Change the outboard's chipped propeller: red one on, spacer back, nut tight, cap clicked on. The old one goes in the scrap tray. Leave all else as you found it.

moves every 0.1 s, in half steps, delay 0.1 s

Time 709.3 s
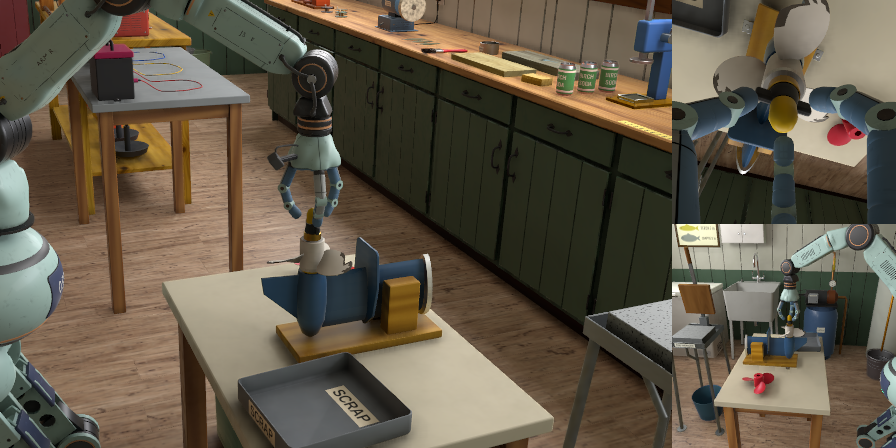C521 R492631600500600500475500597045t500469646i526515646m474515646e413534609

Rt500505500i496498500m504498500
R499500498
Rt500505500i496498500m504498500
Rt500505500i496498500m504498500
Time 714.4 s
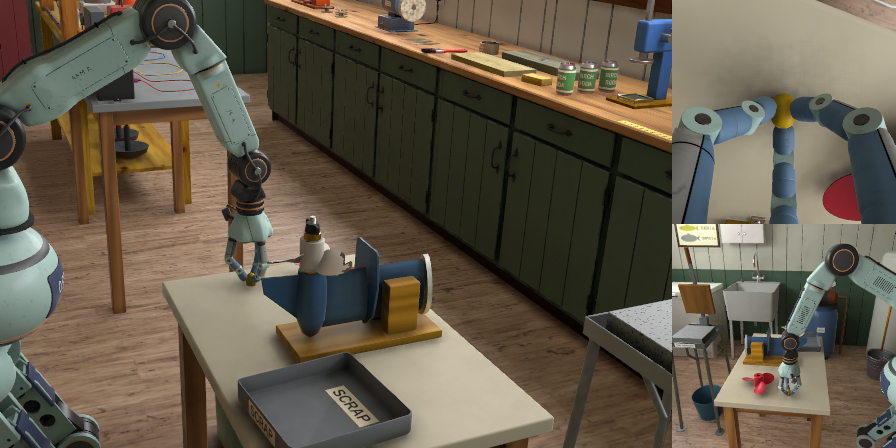C521 R458692664500600500598500519013t500485646i513507645m488507645e421553645

hold
R500500500
hold
hold
hold
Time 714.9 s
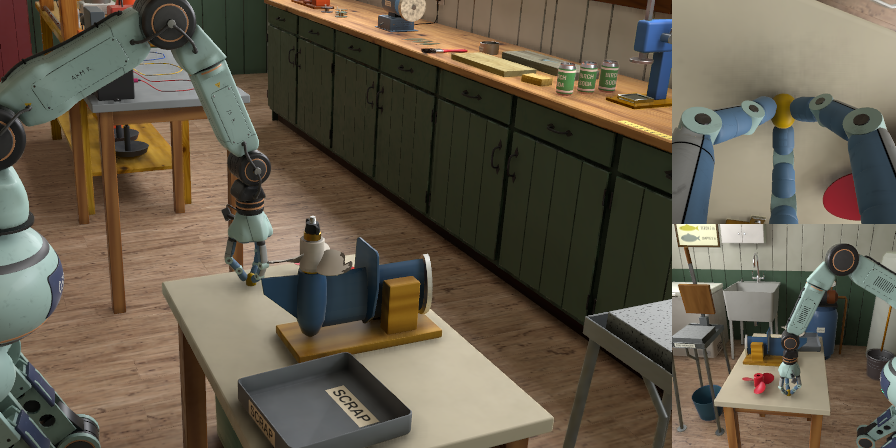C521 R458692664500600500598500519013t500485646i512507645m487507645e421553645

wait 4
Ri490491494m510491494
Rt500506497i495496497m505495497
Rt500499500i501500500m499500500
Rt500497500i502501500m498501500
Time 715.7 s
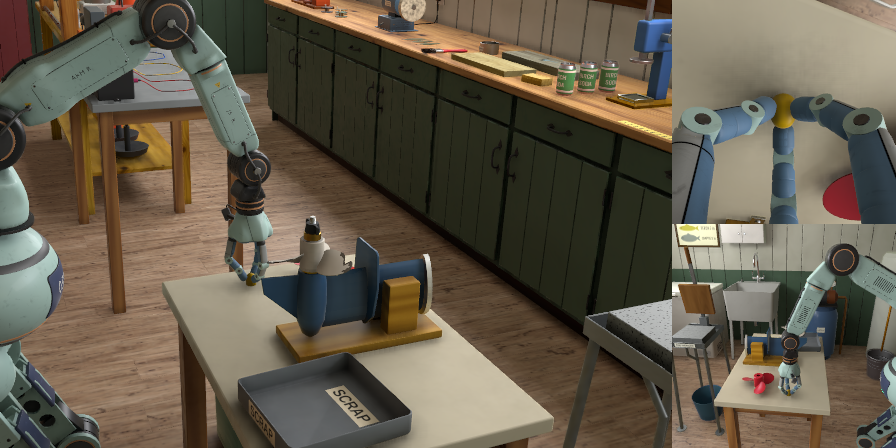C521 R458692664500600500598500519015t500484646i513507646m487507646e421553645

Rt500496500i504502500m496502500
Rt500491500i508505500m492505500
Rt500491500i508505501m492505501
Rt500494500
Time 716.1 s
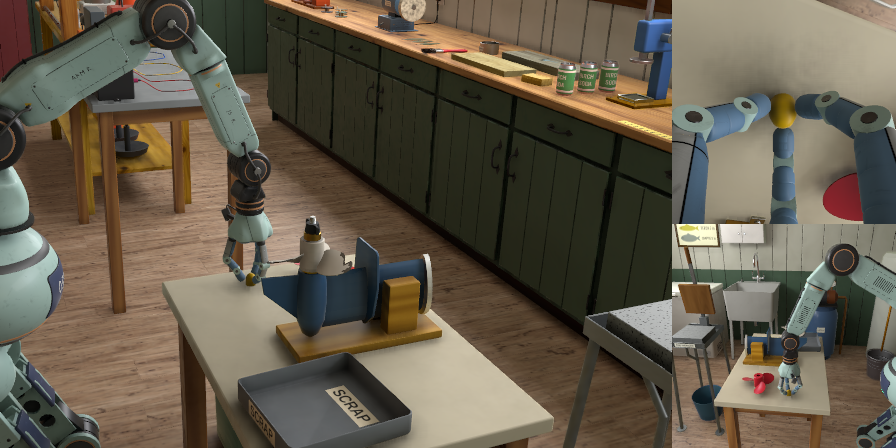C521 R458692664500600500598500519030t500476646i520511646m480511646e421553645

Rt500499500
R500488500t500498500i503502500m497502500
R500468500i503502500
R500442500
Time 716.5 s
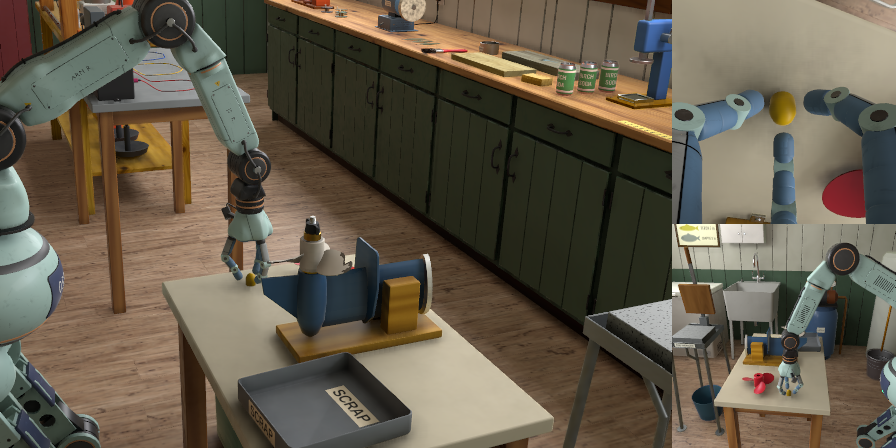C521 R458690664500600500598500519037t500473646i523513646m477513646e420552645

R499416498500502500500
R506406484500508500500
R519402467500516500500
R528410447499528503500
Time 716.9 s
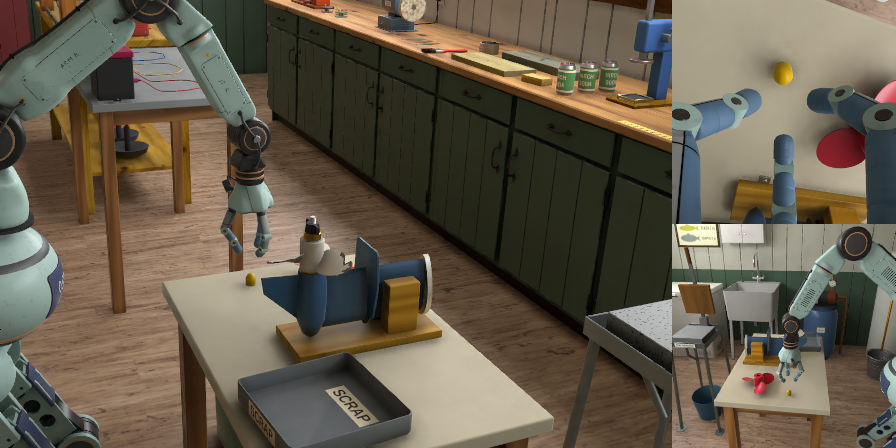C521 R460672662501600500599499515041t500472646i525514646m476514646e413541641

R535420435499540503500
R537422432500550500500
R538420433500556500500
R537416434500558500500
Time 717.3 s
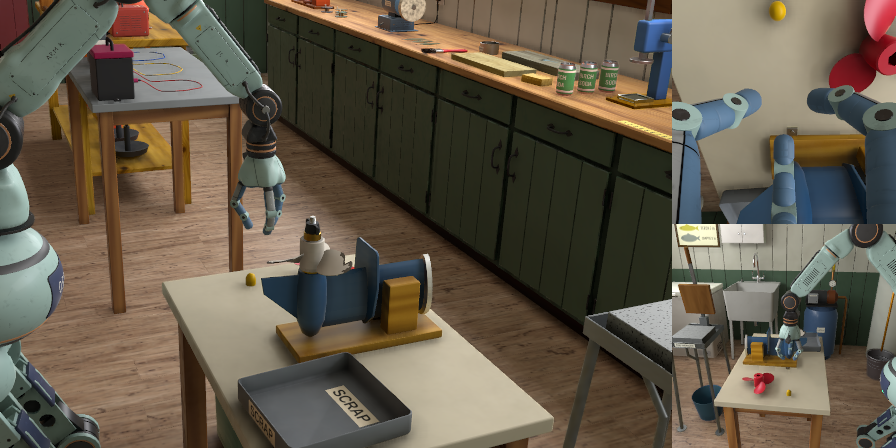C521 R467654648501600501599499483041t500472646i525514646m476514646e407531631

R533414436500558500500
R533412439498558501500
R534414438499558503500
R540422432501558502500
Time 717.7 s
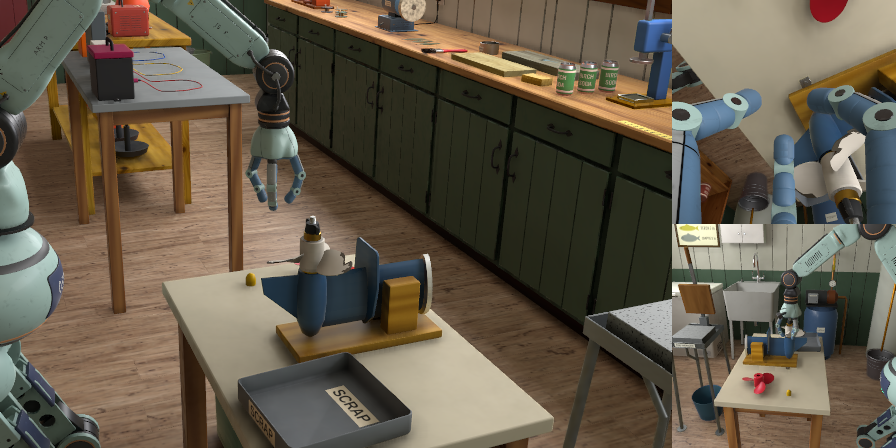C521 R475632633500600500579500438041t500472646i525514646m476514646e401524622

R544432427500556500500
R550446419500558500500
R555464411500558500500
R557480410498554501500
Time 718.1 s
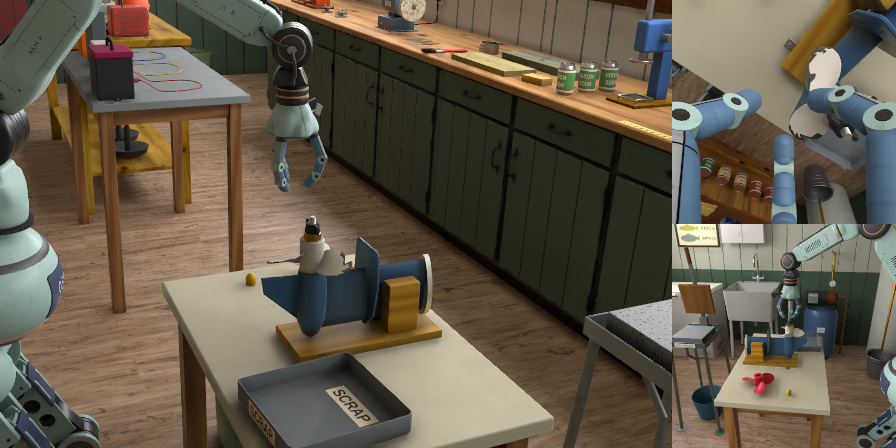C521 R484621618500600501550501413041t500472646i525514646m476514646e402525617

R556494413498550501500
R547514428499542498500
R531538452499528498500
R516552476499514498500
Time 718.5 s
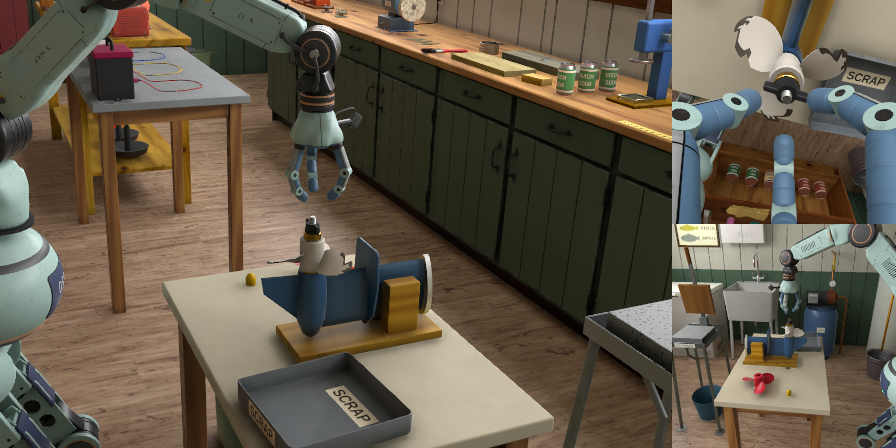C521 R495623600500600500516500401041t500472646i525514646m476514646e413533609

R506554491500506500500
R502546499
R498542501
R499530503
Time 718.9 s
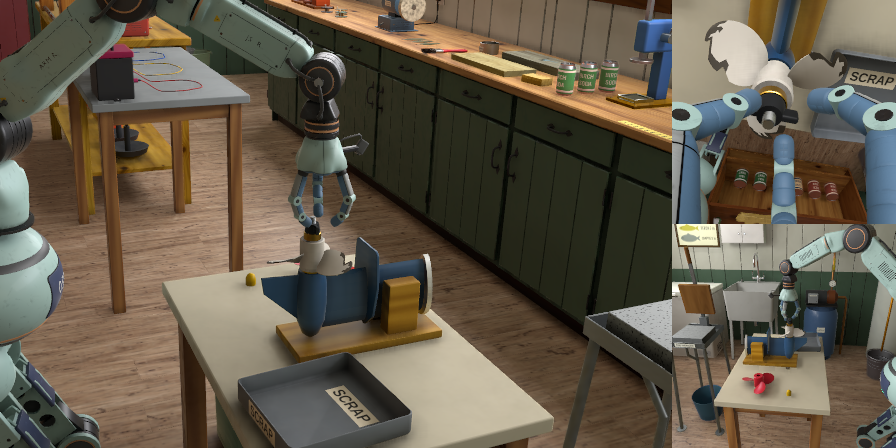C521 R496633599500600501513501401041t500472646i525514646m476514646e416537608

hold
hold
hold
R500500500500496500500
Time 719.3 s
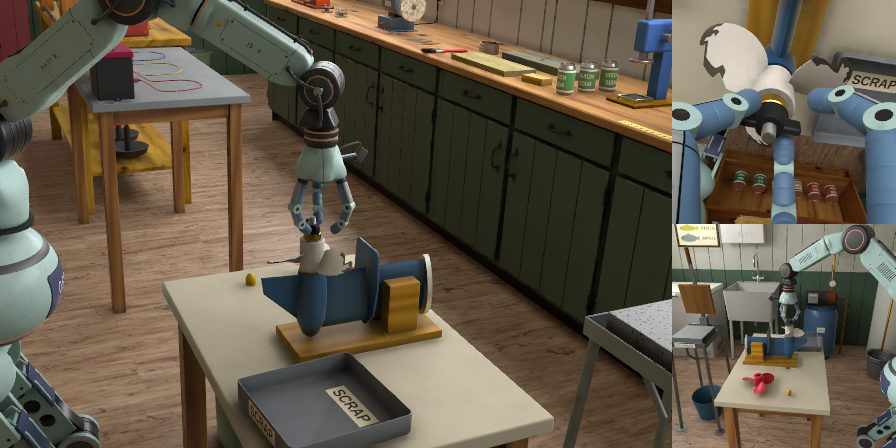C521 R496635599500600500513500401041t500472646i525514646m476514646e417537608

R500502500499478498500
R499502503499460498500
R496500505498450501500
R496500505498444501500
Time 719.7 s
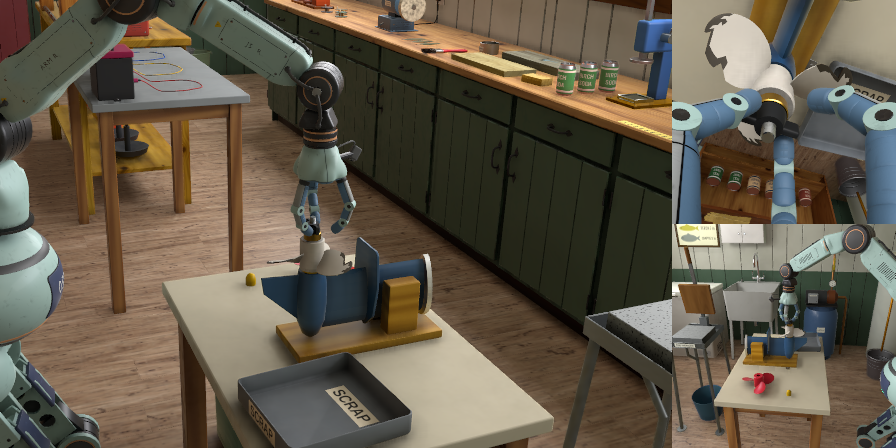C521 R495635599501600500533500405041t500472646i525514646m476514646e416537608

R497500507500436500500
R494500506500428500500t500499500
R494500506498414501500
R495500503498410501500
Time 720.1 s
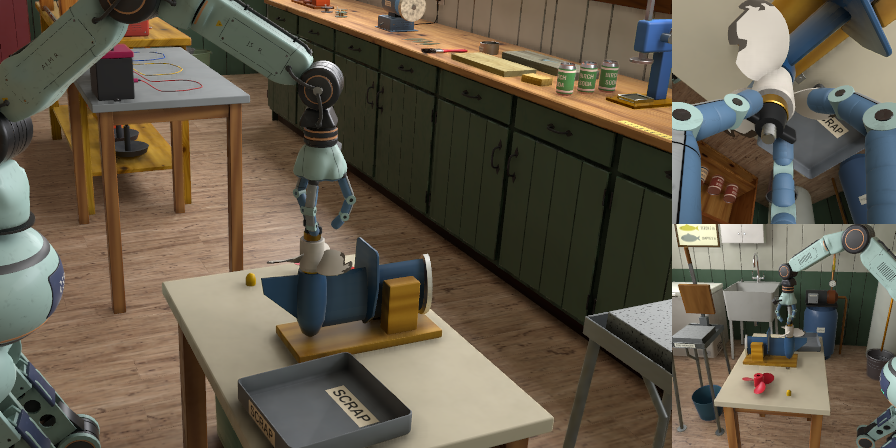C521 R495635601500600500580500440041t500473646i525514646m475514646e416537609

R487498475500440500500t500498501
R486496445500478500500t500491500i506503500m494503500
R520496435500496500500t500483500i511507500m488507500
R561498447t500483499i507506499
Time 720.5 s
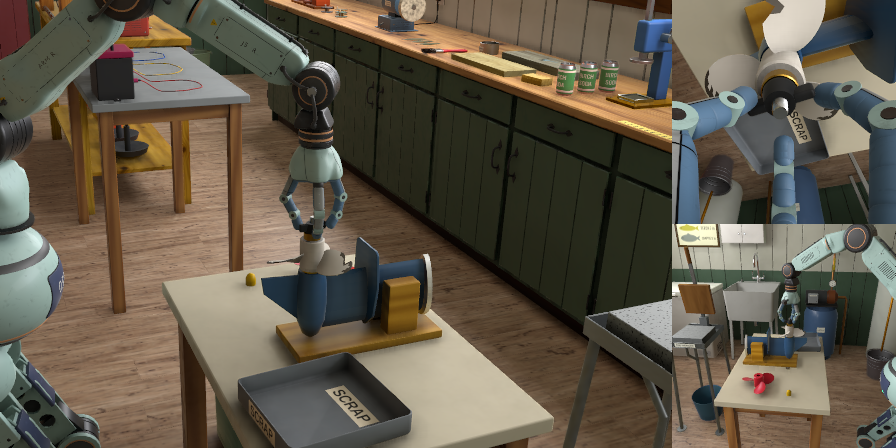C521 R495634593500600500593500463055t500462647i531517647m471516646e417538606

R578500493t500488499i506504500
R571500538m497502500
R527500566t500500499
R482500576t500499500
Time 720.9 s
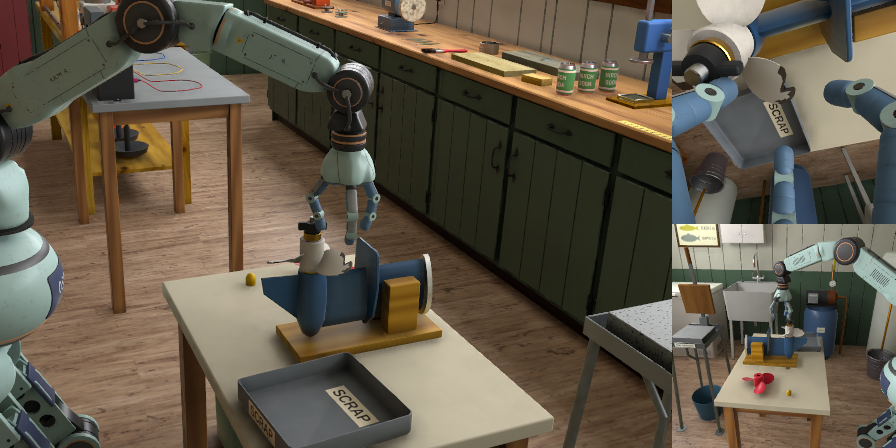C521 R508634595500600500593501464071t500453646i536521647m464521646e425548605

R444498543t500500501
R428498498
R447500453t500501501
R481500429t500501501
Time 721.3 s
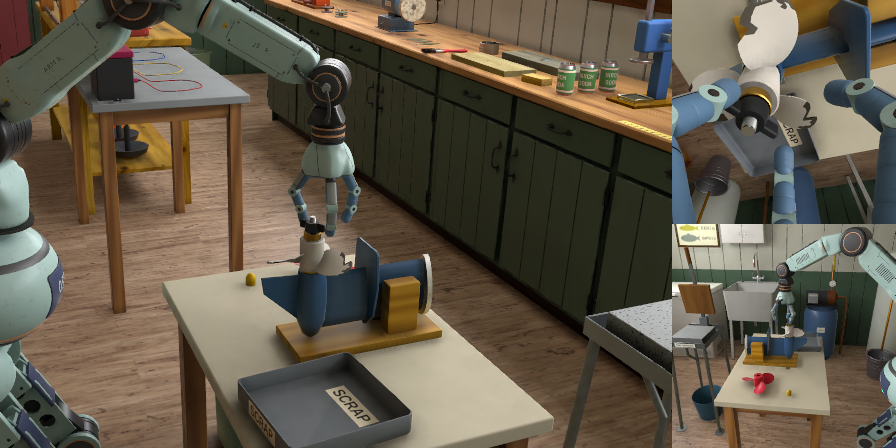C521 R496634598501600500593500463070t500455646i536521647m464521646e417538608

R529500437
R563500465t500503501
R569500511
R553500550t500505500
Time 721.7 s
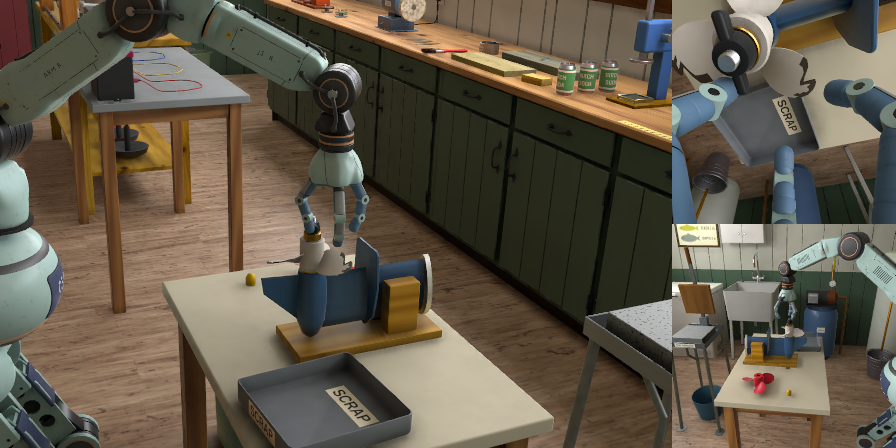C521 R504634590500600500593500463070t500454647i536521647m464521646e421544604

R509500570t500505499
R466500566
R436498529
R428498484
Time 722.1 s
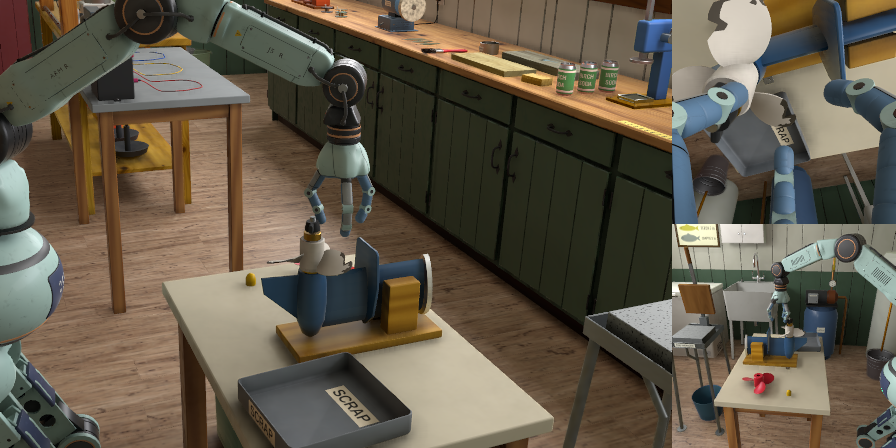C521 R501634602500600500593500463066t500462646i536521647m464521646e420541610

R457498444t500497500
R495500428
R540502444t500497500
R569500475
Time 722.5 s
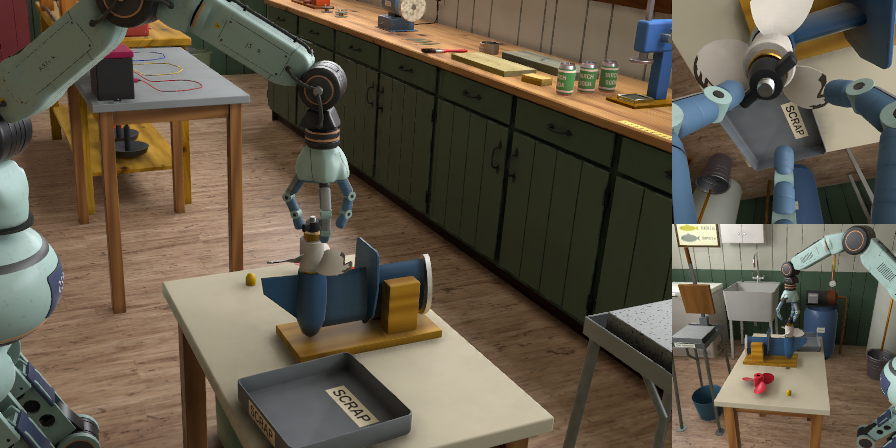C521 R497634591500600500593500463068t500458647i536521647m464521646e417538606

R566500522
R542500559t500502500
R497500570t500503500
R455498557
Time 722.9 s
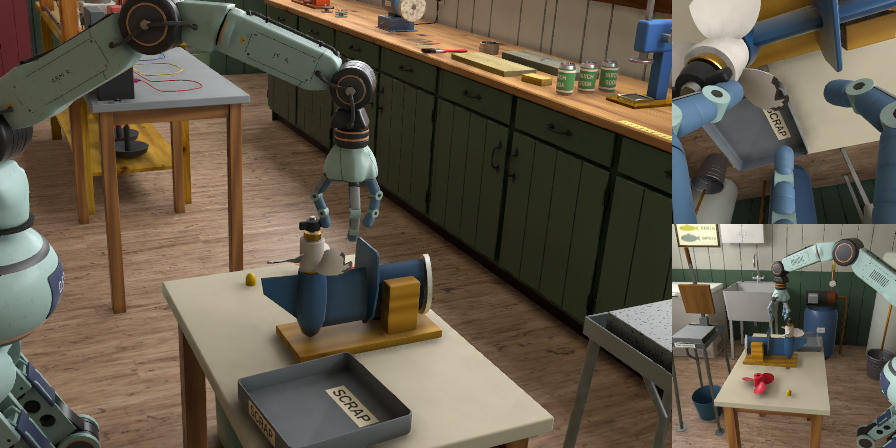C521 R508634599500600500593500463068t500459646i536521647m464521646e424547608

R431498515
R431498473
R466500439t500498500
R508500426t500497500
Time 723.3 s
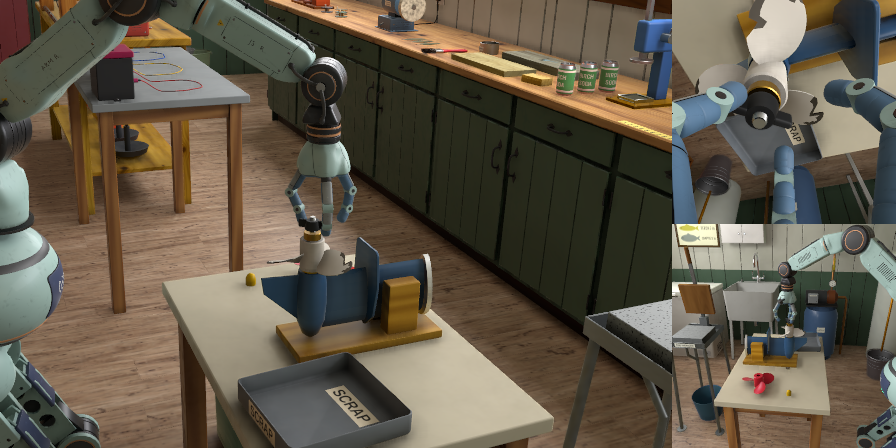C521 R496633599501600500593500463067t500460646i537521647m464521646e417538609

R551502449
R572500487
R559500534t500502500
R530500566
